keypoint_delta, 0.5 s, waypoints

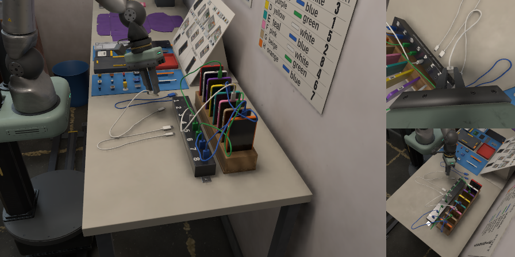R -104 518 913, 25 93 -26, -85 34 40, 15. Base. Camera 621, 2 59 81, 100 -4 0

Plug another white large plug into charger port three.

R529514506479476442500461413 B500500500
